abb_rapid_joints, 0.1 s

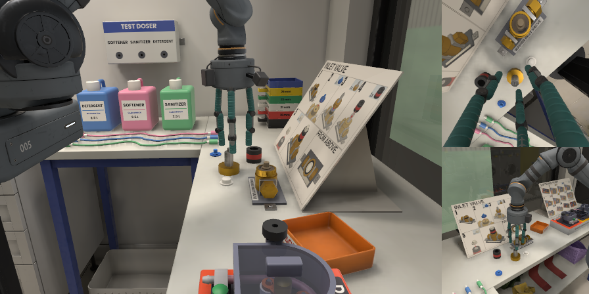R joints 17 -68 41 93 -15 53 -136, 468 272 85, 2 0 -100, -10 -99 0, 62. Torso joints 764. Camera 464 -437 311, -4 95 -32, 100 3 -2
MoveAbsJ [16.9,-68.3,40.6,93.3,-15.1,53.1,-136.2], vmax, fine, tool0;
g_MoveTo 62.2;
Set_torso [764.3];

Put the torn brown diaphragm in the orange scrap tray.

MoveAbsJ [19.8,-64.3,38.3,93.2,-15.9,55.9,-137.8], vmax, fine, tool0;
g_MoveTo 27.3;
